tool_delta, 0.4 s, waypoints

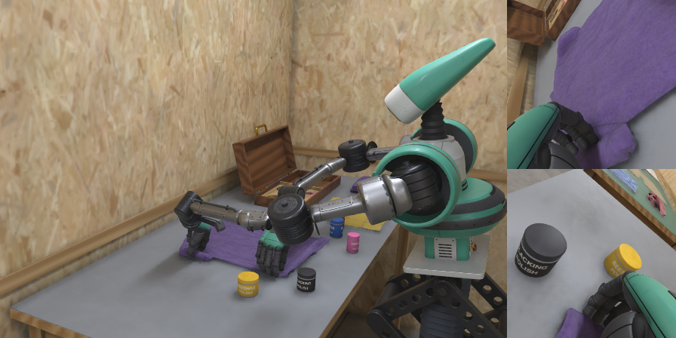R 87 674 1375, 1 100 0, -49 0 -87, 26, tips 15 26 124, 21 67 126, 4 67 125, -12 68 122, -27 70 109. L -162 673 1477, -25 96 11, -40 1 -92, 37, tips 15 -21 124, 21 -72 125, 4 -73 125, -12 -74 121, -28 -75 109. Base. Camera 690, 1 26 96, 100 -2 0

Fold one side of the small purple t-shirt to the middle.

R500499503500500500494t501507500i500496499m500501500r500494500l500493500 L500499504499500500494t501493499i500503500m500502500r500506500l500506500 B500500500
